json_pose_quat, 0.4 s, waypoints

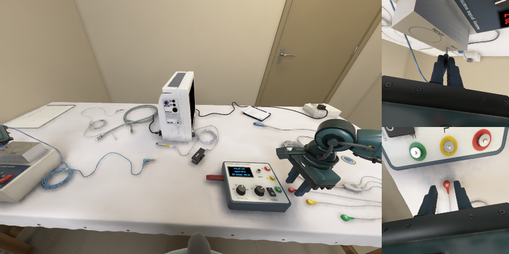R 373 -317 32, -1 0 -100, 100 7 -1, 33. L 417 650 143, 58 55 -60, -68 74 2, 8. Base. Camera 118 4 427, 82 4 -57, 5 -100 0
{"right": {"position": [0.373, -0.317, 0.032], "rotation": [0.001, -0.681, -0.733, 0.003], "gripper": 0.033}, "left": {"position": [0.417, 0.650, 0.143], "rotation": [0.415, -0.320, 0.834, 0.172], "gripper": 0.008}, "base": [0.000, 0.000, 0.000]}

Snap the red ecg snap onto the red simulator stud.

{"right": {"position": [0.375, -0.318, 0.013], "rotation": [0.001, -0.708, -0.706, 0.003]}, "left": {"gripper": 0.000}}
